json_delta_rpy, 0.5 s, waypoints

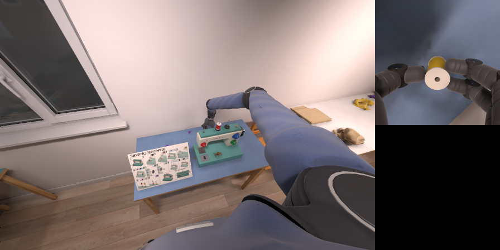R 876 -534 772, 0 0 -100, 91 42 0, 27, tips 0 -28 159, 15 19 160, -15 24 160. Base. Head -20 45. Camera 135 -36 1744, 66 -24 -71, -34 -94 0

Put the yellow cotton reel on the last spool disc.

{"arm": {"position": {"x": -0.1, "y": 0.1, "z": 9.6}, "grip": 0.07, "thumb": {"thumb_x": 0.0, "thumb_y": 4.6, "thumb_z": -1.7}, "index": {"index_x": 0.0, "index_y": -0.6, "index_z": -0.7}, "middle": {"middle_x": 0.0, "middle_y": -4.4, "middle_z": -1.8}}, "base": {"forward": 0.0, "left": -0.1, "turn_left": 0.0}}
